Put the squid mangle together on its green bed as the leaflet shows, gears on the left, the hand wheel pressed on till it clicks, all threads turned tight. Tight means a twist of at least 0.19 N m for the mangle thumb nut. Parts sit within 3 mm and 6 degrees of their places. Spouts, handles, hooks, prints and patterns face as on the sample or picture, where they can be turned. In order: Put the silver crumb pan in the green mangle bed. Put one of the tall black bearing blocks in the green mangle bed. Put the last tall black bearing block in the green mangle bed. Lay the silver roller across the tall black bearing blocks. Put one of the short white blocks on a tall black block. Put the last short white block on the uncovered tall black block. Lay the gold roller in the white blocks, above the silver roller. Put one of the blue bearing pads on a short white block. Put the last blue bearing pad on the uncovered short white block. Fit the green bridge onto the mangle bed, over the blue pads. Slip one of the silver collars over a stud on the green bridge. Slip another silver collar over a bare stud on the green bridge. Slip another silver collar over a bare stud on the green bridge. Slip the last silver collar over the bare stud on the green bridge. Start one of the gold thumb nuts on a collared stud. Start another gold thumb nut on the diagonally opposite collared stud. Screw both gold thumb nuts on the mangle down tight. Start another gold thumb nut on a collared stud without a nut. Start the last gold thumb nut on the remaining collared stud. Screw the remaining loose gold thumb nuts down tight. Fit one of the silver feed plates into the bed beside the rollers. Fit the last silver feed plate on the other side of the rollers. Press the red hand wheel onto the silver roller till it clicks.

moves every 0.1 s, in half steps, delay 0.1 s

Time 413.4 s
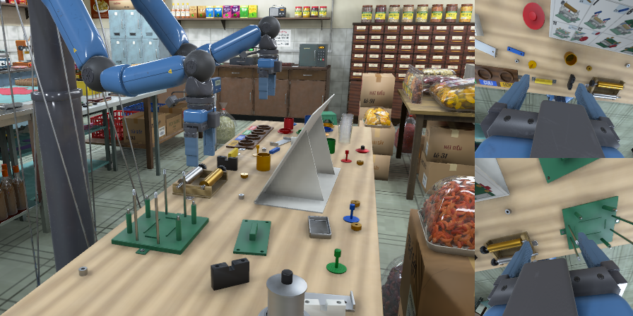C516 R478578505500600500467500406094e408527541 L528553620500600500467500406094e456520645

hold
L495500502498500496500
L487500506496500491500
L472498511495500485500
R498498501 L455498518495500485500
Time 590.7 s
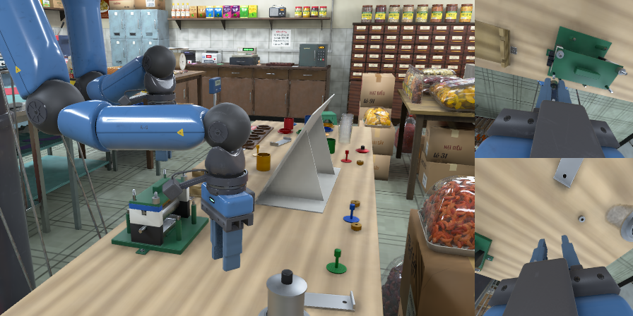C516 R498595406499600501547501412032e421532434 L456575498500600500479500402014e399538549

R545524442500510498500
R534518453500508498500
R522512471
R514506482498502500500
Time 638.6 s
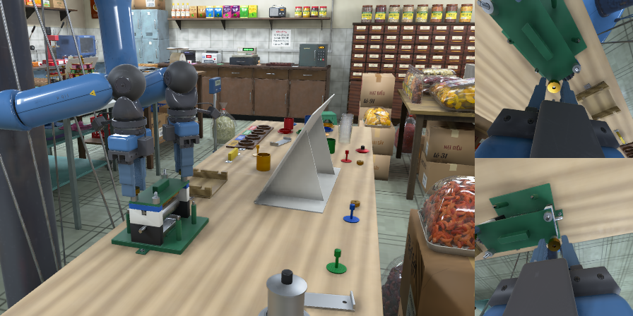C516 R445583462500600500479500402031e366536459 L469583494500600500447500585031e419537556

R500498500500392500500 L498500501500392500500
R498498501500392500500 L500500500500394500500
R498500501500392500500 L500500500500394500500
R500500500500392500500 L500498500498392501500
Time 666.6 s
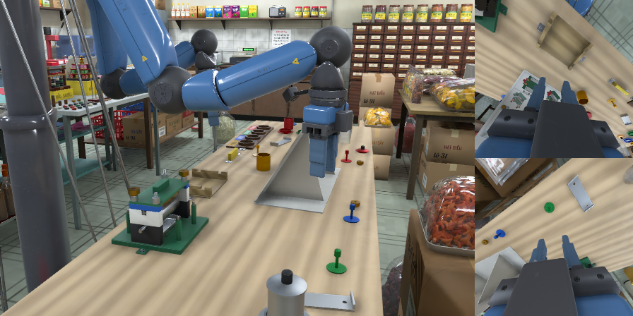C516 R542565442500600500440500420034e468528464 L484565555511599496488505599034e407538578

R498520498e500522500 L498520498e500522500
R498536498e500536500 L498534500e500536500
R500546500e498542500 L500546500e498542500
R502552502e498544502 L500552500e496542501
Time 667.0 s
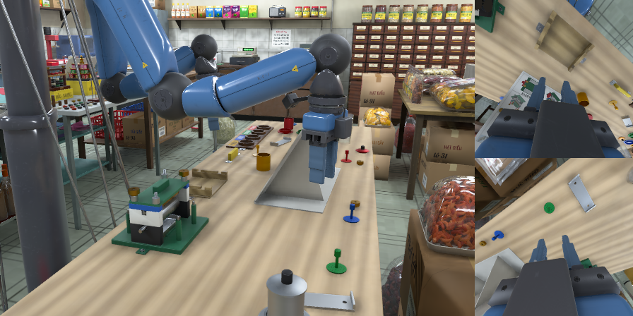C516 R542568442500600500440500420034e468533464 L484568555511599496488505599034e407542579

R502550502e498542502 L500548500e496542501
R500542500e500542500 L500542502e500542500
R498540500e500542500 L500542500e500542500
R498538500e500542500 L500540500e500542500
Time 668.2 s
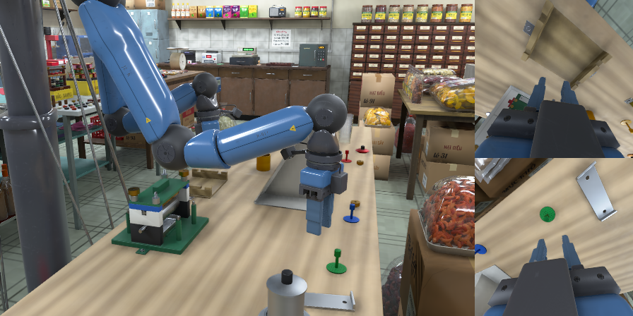C516 R542595442500600500440500420034e468558464 L484595555511599496488505599034e407568579

hold
R500500500
R502500502500498500509
R509498518503488496500
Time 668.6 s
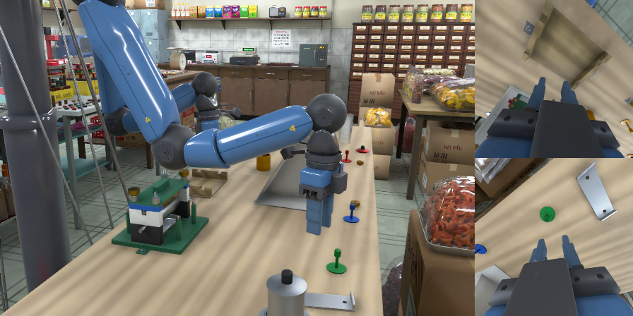C516 R542595442500600500440500420034e468558464 L484594555511599496488505599034e407567579

R519498535505478495500
R525500546505472493500
R530498553505466491500
R530498555506464489500
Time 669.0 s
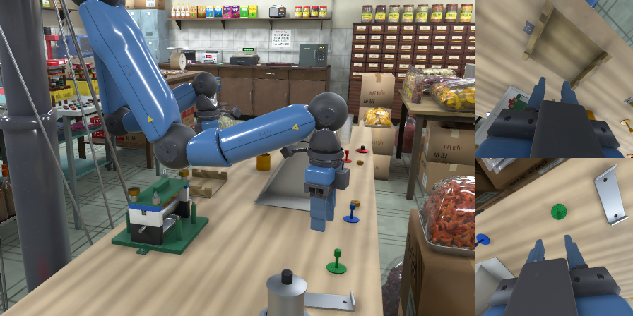C516 R546595449503600503452505413043e469558465 L484594555511599497488505599034e407567579

R530498557506464489500
R528500557507466491500
R530498555507466491500
R530498555508464489500
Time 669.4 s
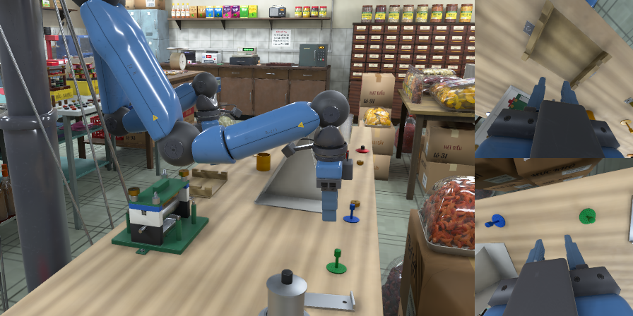C516 R552594460509599509474511404043e471557468 L484595555511599496488505599034e407567579

R530498557508464489500
R530498557506466489500
R528498555506466489500
R528498557505464491500
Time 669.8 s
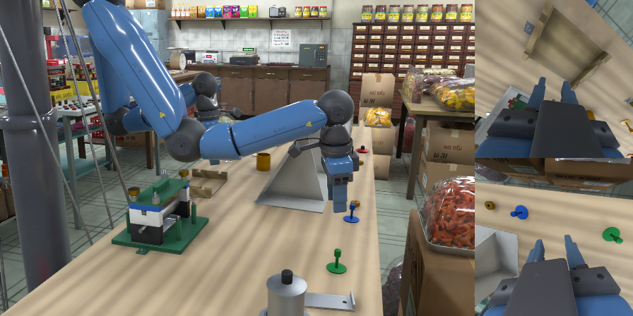C516 R559594474513598518505517402043e474556471 L484594555511599496488505599034e407567579

R528496555506466489500
R528496553506468487500
R528498553504468486500
R528498555504468484500
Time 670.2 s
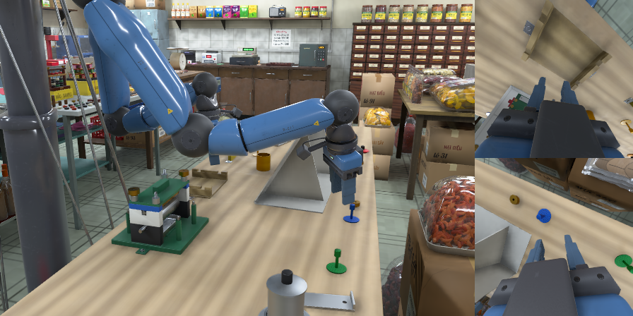C516 R565594486516595526532520407043e478553473 L484595555511599496488505599034e407567579

R528500555505466483500
R528502555503466482500
R530504555501468482500
R528508555501468482500
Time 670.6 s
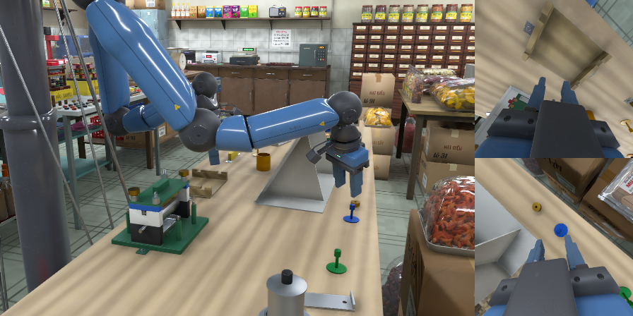C516 R572594498520593532557516419043e481551477 L484595555511599496488505599034e407567579

R528508553503468482500
R528508553503470482500
R525508548501474482500
R520506540500478484500
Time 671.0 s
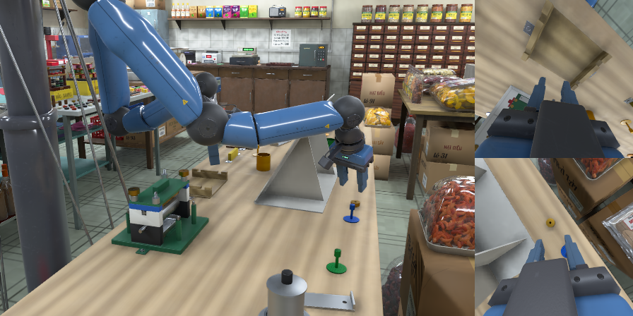C516 R578596510523589539576508435043e485548480 L484595555511599496488505599034e407567579

R515504531502482488500
R511502520501488492500
R506502511501494494500
hold
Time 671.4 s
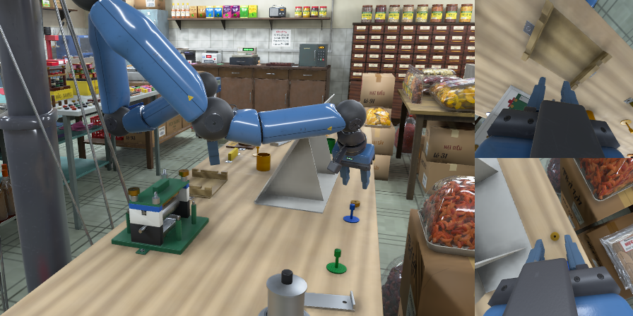C516 R582597517526587543585501447043e487546482 L484595555511599496488505599034e407567579

R500500502
R500498500500500500500
hold
R500502500
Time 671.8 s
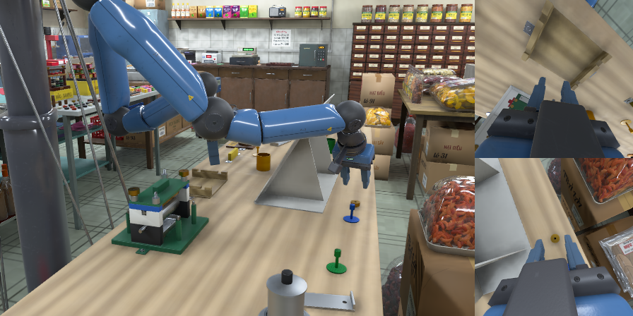C516 R582597518526586543585500448043e487546482 L484595555511599496488505599034e407567579

R500512502500504500500
R501526506500510500500
R504540511498512502500
R508546513498512502500
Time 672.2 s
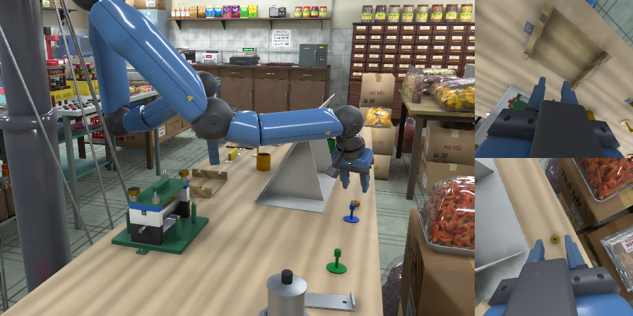C516 R582601519528586542583500444043e487547483 L484595555511599496488505599034e407567579

R508540513
R505534509
R505526507
R503520505
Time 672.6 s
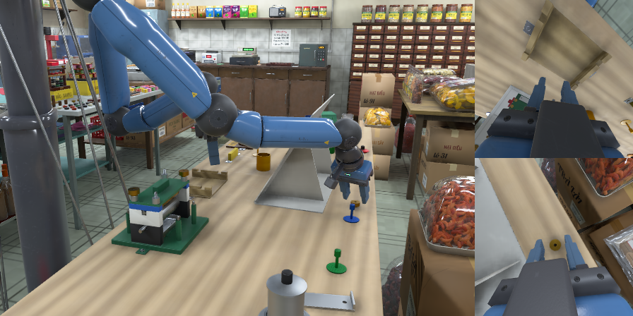C516 R584609521529587540580500440043e489545485 L484595555511599496488505599034e407567579

R502510502
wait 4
R500500498
hold
hold
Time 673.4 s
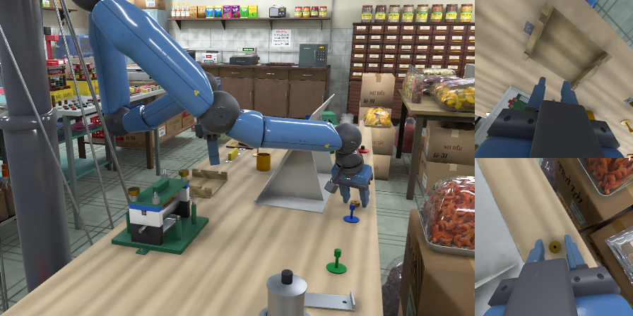C516 R584612521529587540580500440043e490543485 L484595555511599496488505599034e407567579

R500498500500500500460
R500500500500500500460
R500500500500500498460
hold
R498498500500500500470
hold
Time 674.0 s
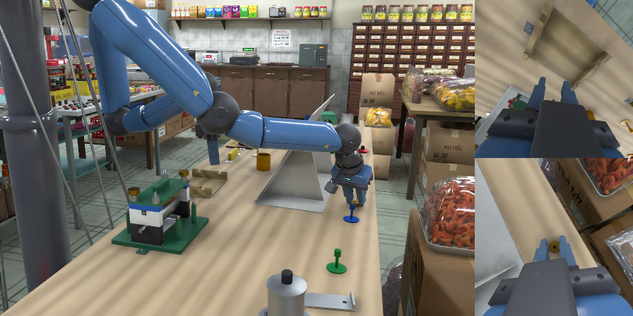C516 R584612521530587540580500440024e490544485 L484595555511599496488505599034e407567579

R500500500
hold
hold
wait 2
R500498500
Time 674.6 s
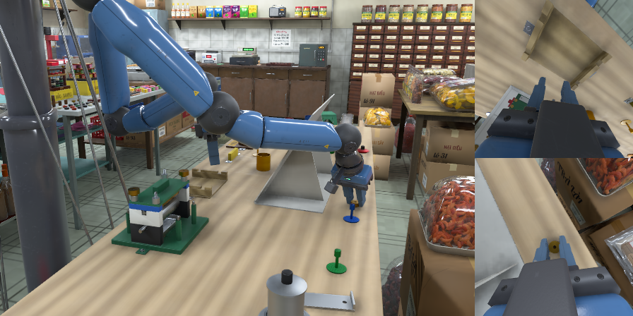C516 R584612521530587540580500440023e490543485 L484595555511599496488505599034e407567579

R500490500e500494500 L500490500e500492500
R500476500e500480500 L500476500e500478500
R498462500e500466500 L498464500e500464500
R498452500e498460500 L498454500e502458500
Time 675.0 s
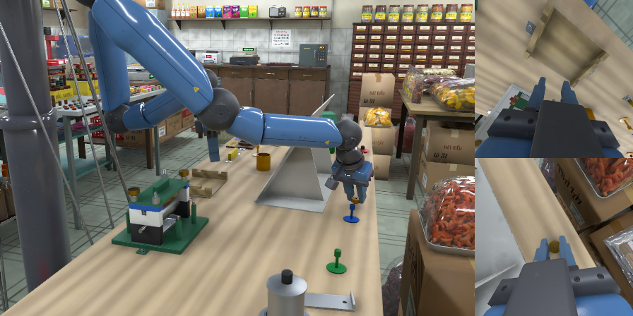C516 R585609521530587540580500440023e490542485 L484591555511599496488505599034e407565578

R498446500e498460500 L498446500e504458499
R498452500e498460500 L500452500e502458498
R500458500e500458500 L500458500e502458500
R500460500e500458500 L500460500e500460500
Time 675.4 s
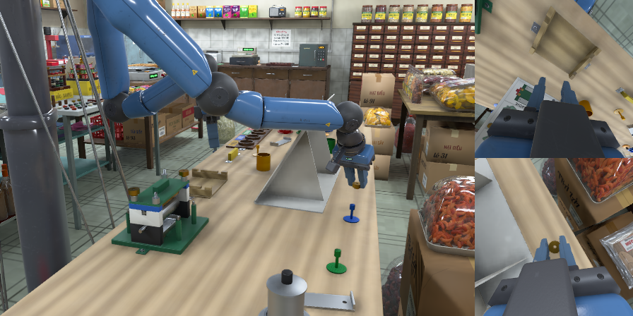C516 R584598521530587540580500440023e490533485 L484580555511599496488505599034e408556578

R500460500e500458500 L500460500e500460500
R498460500e500460500 L500462500e500460500
R500458500e500460500 L500460500e500460500
R500460500e500460500 L498460500e500460500
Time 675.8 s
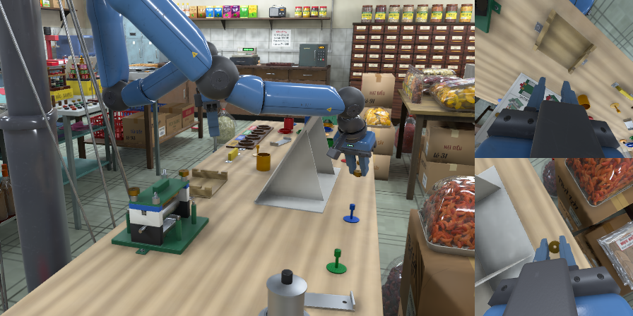C516 R584589521530587540580500440023e490524485 L484572555511599496488505599034e408547578

R500464500e502458500 L498462500e498460500
R500474500e504458501 L500474500e494460501
R500486500e502474500 L500488500e496476501
hold
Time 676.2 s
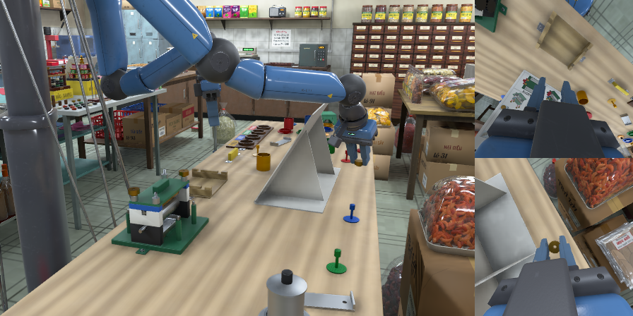C516 R585583521530587540580500440023e490515485 L484565555511599496488505599034e407538578

hold
R500498500
hold
R498498498
R490504488
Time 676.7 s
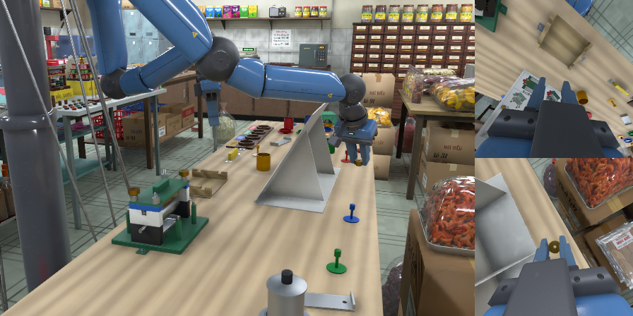C516 R584583521530587540580500440023e490514485 L484565555511599496488505599034e407538579

R480512473
R463522452
R452528434
R443532426
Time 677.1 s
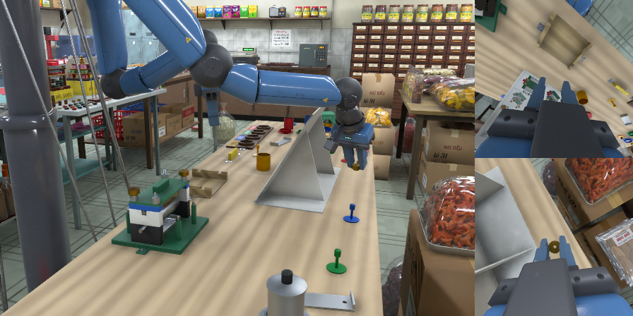C516 R580585515530587540580500440023e485519482 L484565555511599496488505599034e407538579

R443534424
R443538424
R445542427
R451546436
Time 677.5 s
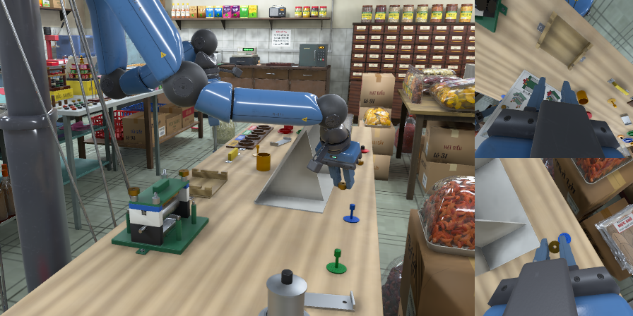C516 R569592501530587540580500440023e472527475 L484565555511599496488505599034e407538579

R458546443
R465542454
R471534465
R482522475
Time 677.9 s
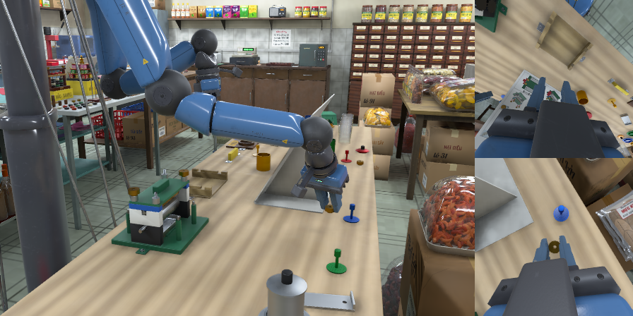C516 R558603486530587540580500441023e464531471 L484565555511599496488505599034e407538579

R488514484
R495506493
hold
hold
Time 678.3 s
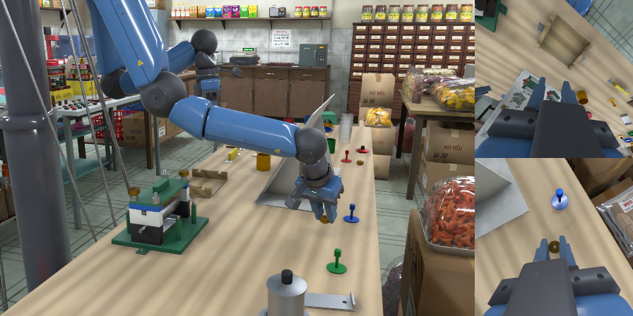C516 R555607482530587540580500441023e462531470 L484565555511599496488505599034e407538579

R500506502
R500512502
R502516502500502500500
R502518502
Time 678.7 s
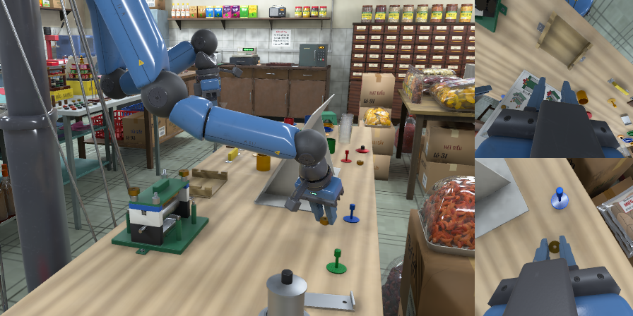C516 R555608483530587540580500440023e463531470 L484565555511599496488505599034e407538579

R500518502
R500514502
R500508500
hold
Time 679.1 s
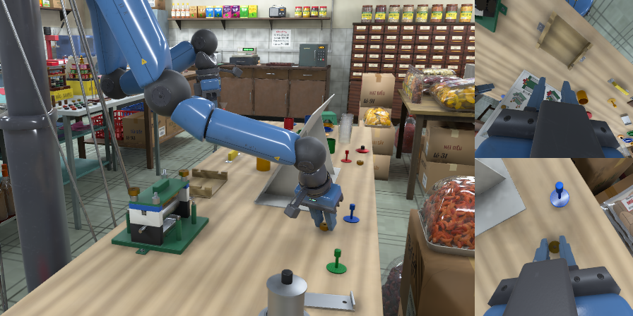C516 R555612483530587540580500440023e465530470 L484565555511599496488505599034e407538579

hold
hold
R500498500500500500519
hold
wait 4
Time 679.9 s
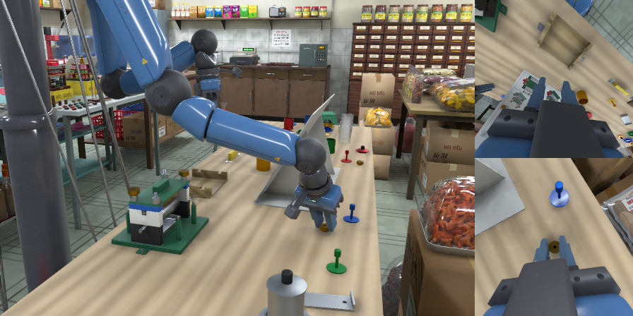C516 R556612483530587540580500440023e465530470 L484565555511599496488505599034e407538579

hold
hold
hold
hold
R498480500
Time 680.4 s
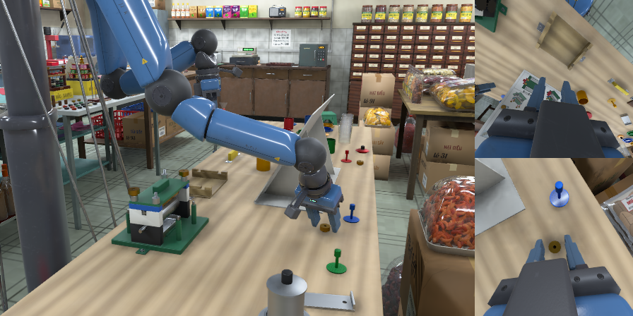C516 R556612483530587540580500440042e465530470 L484565555511599496488505599034e407538579

R498454500
R500426500
R500404502
R500392502
